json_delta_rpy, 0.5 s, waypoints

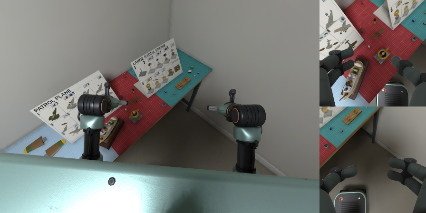R 459 -265 318, 60 -5 -80, 1 -100 8, 48, tips 0 -34 129, 12 32 130, -12 31 131. L 458 255 310, 58 6 -81, 2 -100 -7, 66, tips 0 42 142, 12 -41 143, -12 -41 143. Base. Camera 119 5 863, 51 4 -86, 8 -100 0

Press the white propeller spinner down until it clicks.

{"right": {"position": {"x": -0.1, "y": 0.2, "z": 0.0}, "thumb": {"thumb_x": 0.0, "thumb_y": 0.1, "thumb_z": 0.0}, "index": {"index_x": 0.0, "index_y": 0.1, "index_z": -0.1}, "middle": {"middle_x": 0.0, "middle_y": 0.1, "middle_z": -0.1}}, "left": {"position": {"x": -1.4, "y": 1.1, "z": 8.2}, "rotation": {"roll": 1.1, "pitch": -1.2, "yaw": -1.7}, "thumb": {"thumb_x": 0.0, "thumb_y": 0.4, "thumb_z": 0.0}, "index": {"index_x": 0.0, "index_y": 0.1, "index_z": 0.1}, "middle": {"middle_x": 0.0, "middle_y": 0.4, "middle_z": -0.1}}, "base": {"forward": 0.0, "left": -0.2, "turn_left": 0.0}}
